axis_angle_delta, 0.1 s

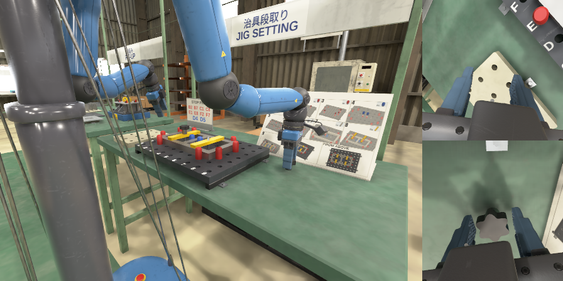R 484 -306 27, 0 0 -100, 99 16 -1, 54. L 378 326 161, 41 15 -90, -75 -51 -42, 54. Base. Camera -187 -556 306, 69 66 -29, 69 -73 0

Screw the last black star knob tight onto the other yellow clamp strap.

right position: 0.0 0.0 0.0
left position: -1.6 3.9 -0.1; rotation: -0.29 0.09 0.95 20.5
base: 0.0 0.0 0.0
